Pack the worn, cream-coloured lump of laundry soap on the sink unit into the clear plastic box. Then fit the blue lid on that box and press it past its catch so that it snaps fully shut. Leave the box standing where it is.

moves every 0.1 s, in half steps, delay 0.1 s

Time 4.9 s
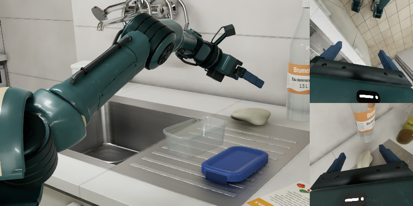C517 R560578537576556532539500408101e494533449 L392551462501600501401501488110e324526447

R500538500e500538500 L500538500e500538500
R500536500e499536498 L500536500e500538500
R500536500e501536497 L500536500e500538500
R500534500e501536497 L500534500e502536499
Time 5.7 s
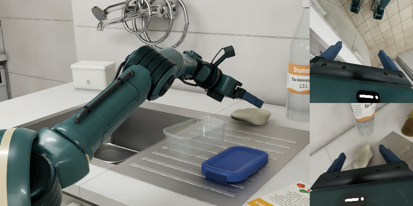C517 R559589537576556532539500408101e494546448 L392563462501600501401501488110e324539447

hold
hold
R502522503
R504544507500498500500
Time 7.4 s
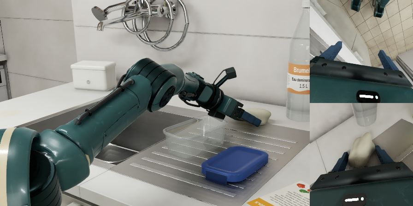C517 R560604538575556534540500409073e494552451 L392563462501600501401501488110e324539447

R500502500500500500490
R500502500500500500490
R500502500500500500490
R500502500500500500490
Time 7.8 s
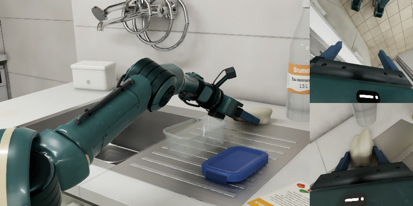C517 R560604538576556533540500408067e494552452 L392563462501600501401501488110e324539447

hold
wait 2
R494490497496498505500
R488474491490496510500
R480454486487494517500
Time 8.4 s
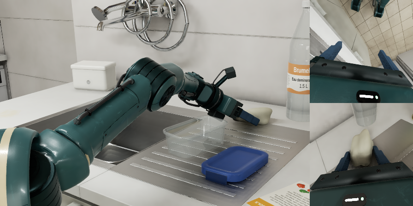C517 R559603538574559533541499409067e495550450 L392563462501600501401501488110e324539447

R474440478482492522500
R467434475481490523500
R461436472479490524500
R456442468480490525500
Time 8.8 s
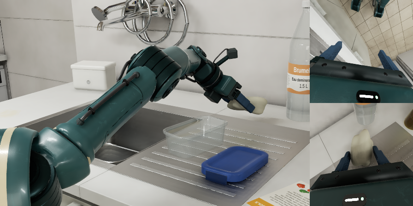C517 R553590533561574529548494412066e497543445 L392563462501600501401501488110e324539447

R451444466481488527500
R446450462483488526500
R442454459482488524500
R440462456483488526500
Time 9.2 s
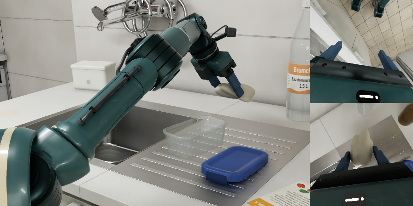C517 R542579525543587522557492418066e497537441 L392563462501600501401501488110e324539447

R437470455483486526500
R434480453484486528500
R431486452484486528500
R434496453485488527500e521496472
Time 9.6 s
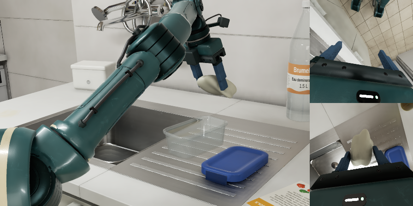C517 R528573515523596514567495426066e499533435 L392563462501600501401501488110e324539447

R441502458488490523500
R456504468491492517500
R470502480493494511500
R483500491
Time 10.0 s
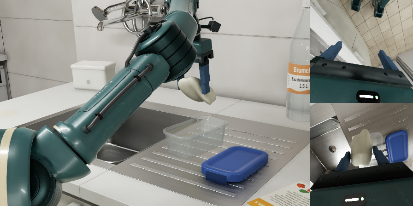C517 R517573507508599508573500431066e503533430 L392563462501600501401501488110e324539447

R494500497499500503500
hold
hold
hold
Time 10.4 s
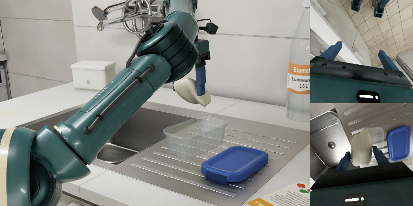C517 R516573507505600507573501432066e503533430 L392563462501600501401501488110e324539447

R500502493496496500500
R504506486490490503500
R505510481485484506500
R505512476482480508500
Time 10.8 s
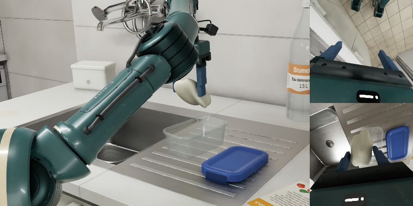C517 R516574505503600502577499436066e503534431 L392563462501600501401501488110e324539447

R507512473480478509500
R506514471480478509500
R507514473479476512500
R507516475480478514500
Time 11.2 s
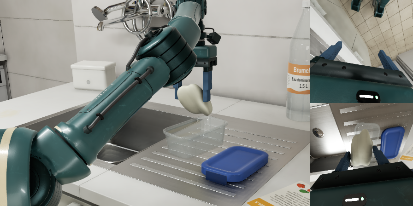C517 R518577499497599487586496450066e502537434 L392563462501600501401501488110e324539447

R505524481487484510500
R504534486491490505500
R502540492
R501542497
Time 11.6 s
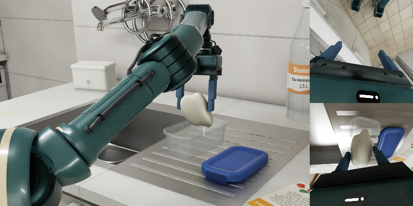C517 R519583495492597477592498460066e504540435 L392563462501600501401501488110e324539447

R500534500500500500500
R500524500
R500512500
R500504500
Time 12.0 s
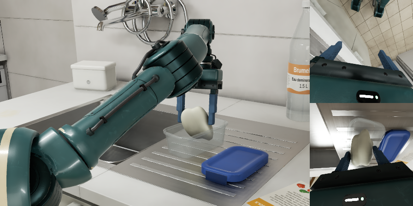C517 R519590495492597477592498460066e505542434 L392563462501600501401501488110e324539447

hold
hold
R502504499499500498514
R502504499499500498512
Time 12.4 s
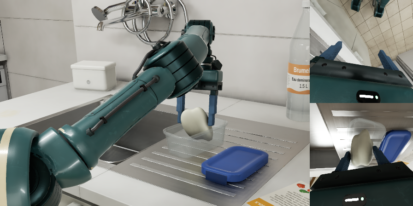C517 R519590495492597478592498460067e505542434 L392563462501600501401501488110e324539447

hold
hold
hold
hold
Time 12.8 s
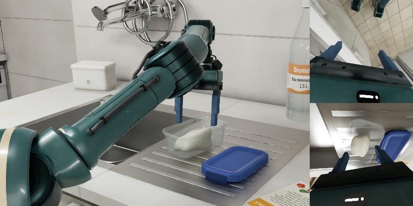C517 R519590495492597478591498460078e505542434 L392563462501600501401501488110e324539447

hold
hold
R502498499504504495532
R503492498510510490500
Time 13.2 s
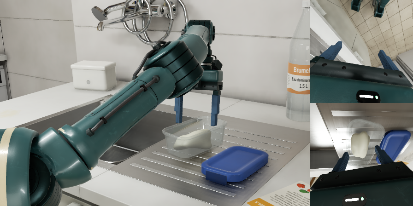C517 R519590495493598479591498459083e506541433 L392563462501600501401501488110e324539447

R506480494518518483500
R507470492525524479500e531492438
R508464493530526480500
R508464493533528481500
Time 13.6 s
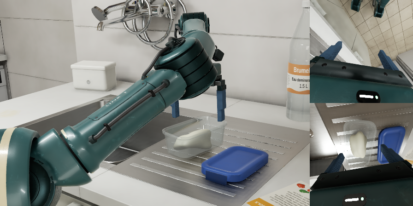C517 R520584494505600497582494444110e512539421 L392563462501600501401501488110e324539447

R508466493529526483500
R506470494526522485500
R505478497519516489500
R503486498515510494500
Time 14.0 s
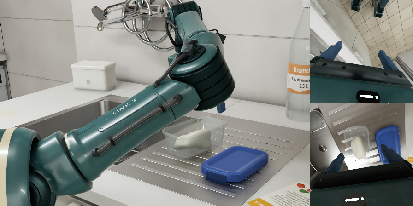C517 R522577492517597515571498430110e516541411 L392563462501600501401501488110e324539447

R502494499508506498500
R501498497
hold
R500500500
hold
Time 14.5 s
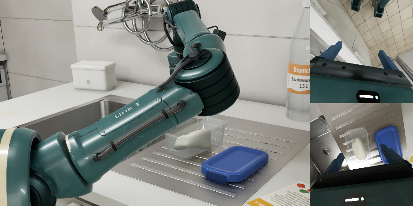C517 R522576492518597518570500428110e517541409 L392563462501600501401501488110e324539447

hold
R511508482495498503500
R526520462489494509500
R540532440483490514500
R548540426479488519500
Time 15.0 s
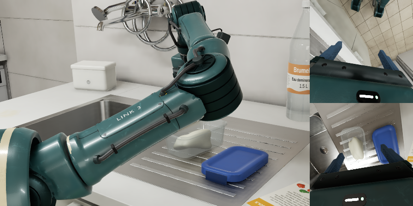C517 R526579487514598513572499430110e520547406 L392563462501600501401501488110e324539447

R550542423477488520500e518538471
R548538426479488519500e507508468
R536526442483490514500e499488475
R525516463490494510500e495482484
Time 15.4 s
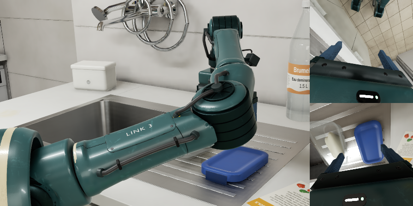C517 R536587471499600499578500437110e523552400 L392563462501600501401501488110e324539447

R514508480e495482491
R507502492498500501500e495484496
Re495484499
hold
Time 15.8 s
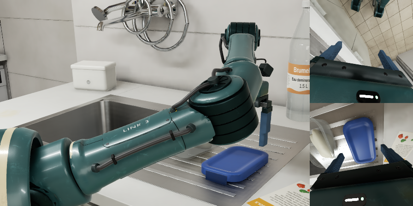C517 R539589467495600496579501438110e522548398 L392563462501600501401501488110e324539447

hold
hold
R497522495
R494544490497500499500
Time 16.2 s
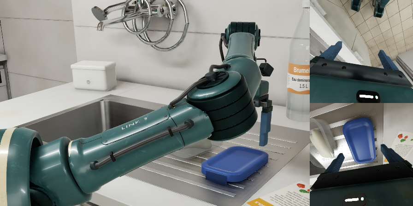C517 R539589467496600496579501438110e522549398 L392563462501600501401501488110e324539447

R495554491
R497552495
R499546498
R500538500
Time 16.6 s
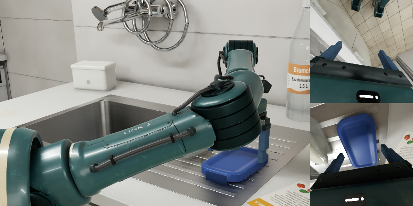C517 R538600465496600494579500438110e523552395 L392563462501600501401501488110e324539447

R500522500
hold
R500500500
hold
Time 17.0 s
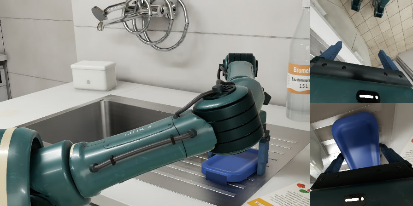C517 R538604465496600494579500438110e523552395 L392563462501600501401501488110e324539447

R500500500500498500460
R500500500500498500460
R500500500500500500460
R500500500500500500460
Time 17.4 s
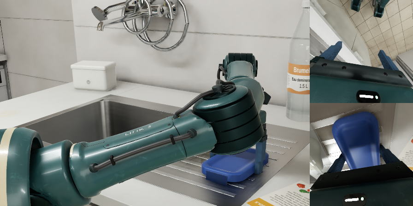C517 R538604465496600494579500439097e523552395 L392563462501600501401501488110e324539447

R500500500500500500490
R500500500500500500490
R500500500500500500490
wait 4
R498478501
R496452505
R493424508e492478514
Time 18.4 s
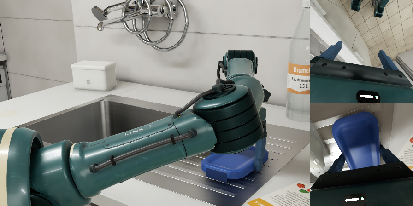C517 R537599466496600494579500439097e523551396 L392563462501600501401501488110e324539447

R489410513499502498500e478446522
R472420535499506494500e469434534
R454442561500512488500e465438552
R444472579501516486500e460446562
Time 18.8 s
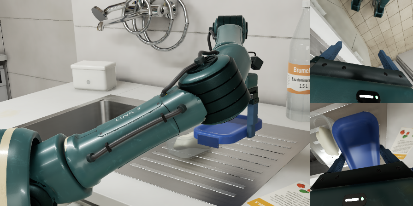C517 R531583473501600493576495435097e517539404 L392563462501600501401501488110e324539447

R439492583502516483500
R444504576503516485500
R452510565504514486500
R467516547503510489500
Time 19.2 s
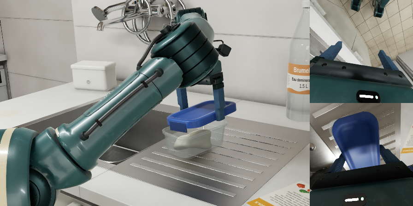C517 R519584489511599493567487427097e507531418 L392563462501600501401501488110e324539447

R478518531502508492500e488502528
R490510515
hold
hold
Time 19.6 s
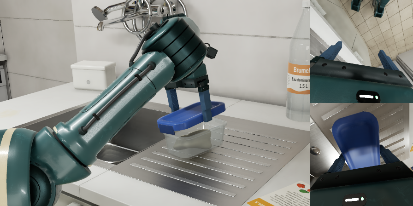C517 R516586494515599494564486425097e506531422 L392563462501600501401501488110e324539447

hold
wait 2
R500510500
R501520502
R506518506
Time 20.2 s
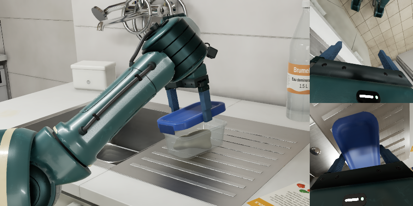C517 R516587493515599494564486425097e506531422 L392563462501600501401501488110e324539447

R508510507
R507504505
R505502504
R503504501
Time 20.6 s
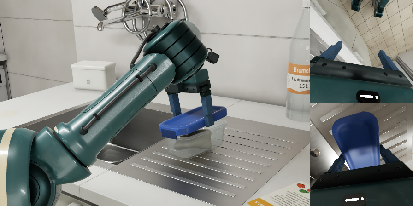C517 R518589495514599494564486425097e506532423 L392563462501600501401501488110e324539447

R501506497499500503500
R502506492
R506504490
R507502492505498504500
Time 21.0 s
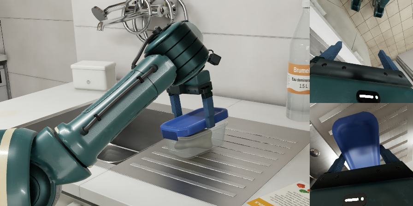C517 R518591494513599493564486425097e507533422 L392563462501600501401501488110e324539447

R504502495509498508500
R502504499511500512500
R502504499512500514500
R503504501506500510500
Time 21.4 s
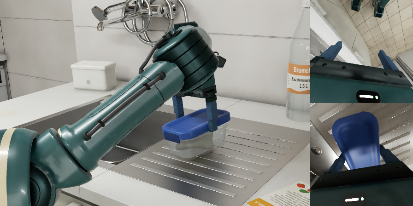C517 R519591493506600500565496424097e512536417 L392563462501600501401501488110e324539447

R504504502500500507500
R501506502496500505500
R500508500496500505500
R500506500
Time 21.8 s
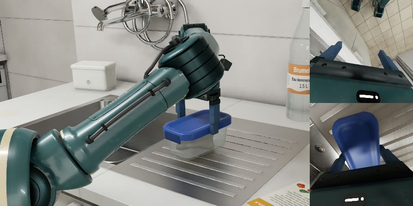C517 R519592493501600500566500425097e512538418 L392563462501600501401501488110e324539447

hold
hold
R500506500
R500512500
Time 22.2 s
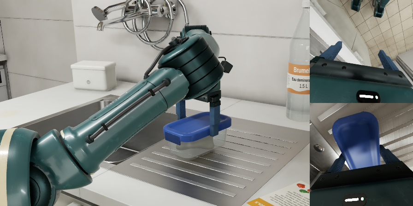C517 R519593493500600500566500424097e512538418 L392563462501600501401501488110e324539447

R500516500
R500518500
R501518502
hold
hold
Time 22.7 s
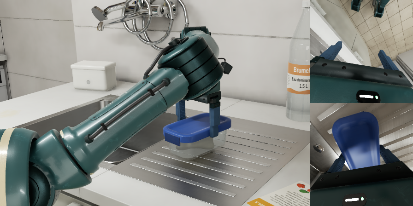C517 R519593493500600500566500425097e512538419 L391563461501600501401501488110e324539447

R500504500
R500492500
R500488500
hold
hold
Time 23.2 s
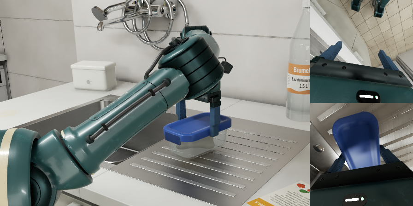C517 R519592493500600500566500424097e512537418 L392563462501600501401501488110e324539447

hold
R500504500
R500510500
hold
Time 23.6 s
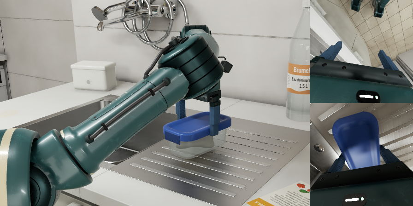C517 R519593493500600500566500424097e512538418 L392563462501600501401501488110e324539447

R500502500
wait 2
R500502500500500500514
hold
R500502500
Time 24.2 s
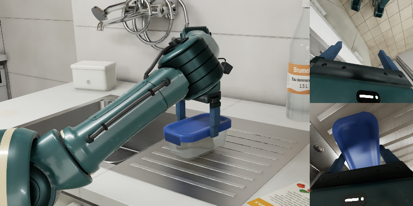C517 R519594493500600499566500425107e512538419 L392563462501600501401501488110e324539447

hold
hold
hold
R500478500
R499454498
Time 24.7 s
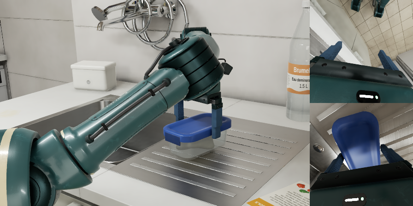C517 R519594493500600499566500424110e512537419 L392563462501600501401501488110e324539447

R497428495
R494412490
R489408481
R486416476
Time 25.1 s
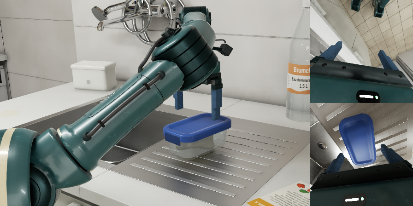C517 R518577492500600500566500425110e508531417 L392563462501600501401501488110e324539447

R487438477
R491460484e498492492
R495480491
hold
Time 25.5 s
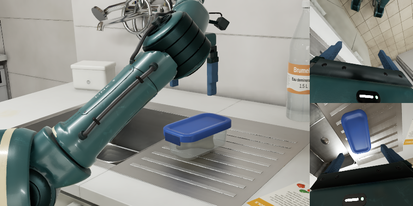C517 R516565488500600500566500425110e507528415 L392563462501600501401501488110e324539447

hold
hold
hold
hold
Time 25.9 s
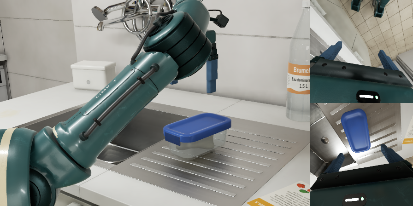C517 R516565487500600500566500425110e507528415 L392563462501600501401501488110e324539447

hold
hold
hold
hold
